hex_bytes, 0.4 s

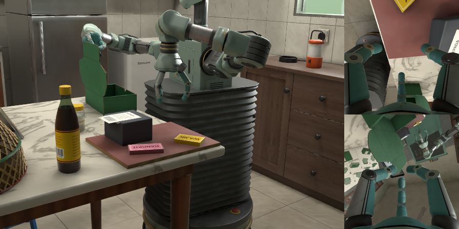R -347 228 1871, 26 19 -95, 57 -82 -1, 26, tips 0 -21 147, 18 10 147, -18 10 147. L -7 323 1347, -1 100 1, -51 1 -86, 91, tips 0 54 147, 47 -27 146, -46 -27 146. Base. Camera 453, 1 27 96, 100 -2 0

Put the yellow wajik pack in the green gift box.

800802804800800800D16800800800800800800800800800C1A9F788180780C68E5AC800800800800800800800800800800800800
